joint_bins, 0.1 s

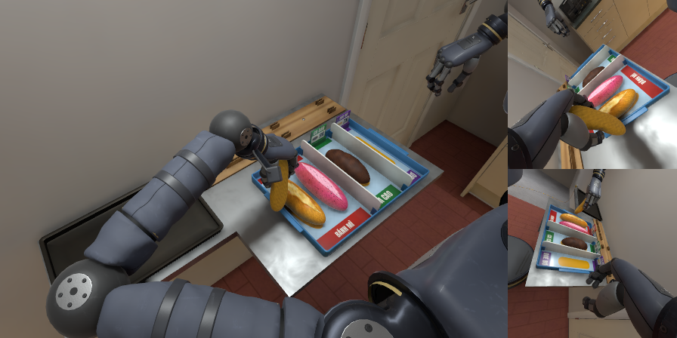R joints 94 84 -72 97 123 -88 -49, 432 -402 186, 0 0 -100, 38 93 0, 24, tips 15 27 124, 24 66 126, 7 66 125, -10 40 65, -21 39 59. L joints 96 54 -85 118 107 -62 -22, 435 107 127, 7 2 -100, -10 99 1, 36, tips 16 -21 125, 21 -72 126, 4 -71 125, -10 -40 66, -21 -39 60. Torso joints 646. Base. Camera 57 349 672, 59 -29 -75, -48 -88 -4

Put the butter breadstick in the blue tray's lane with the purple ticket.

128 128 128 128 128 128 128 63 128 128 128 128 128 128 128 128 128 128 128 128 128 128 128 129 114 127 125 120 130 141 91 128 128 128 128 128 128 128 128 128 128 128 128 128 128 128 128 128 128 128
